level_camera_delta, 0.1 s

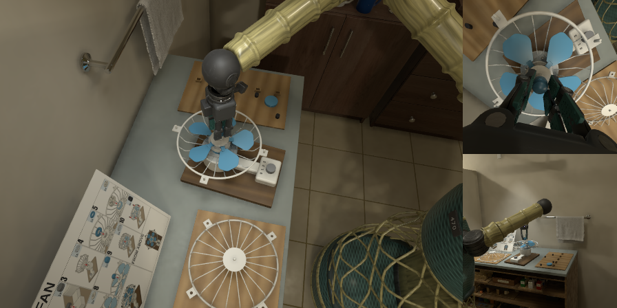R -4 730 510, 0 100 0, 39 0 -92, 27. Base. Camera 939, 3 86 50, 100 -4 0

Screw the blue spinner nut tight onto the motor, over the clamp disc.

R499506501499500500473 B500500500
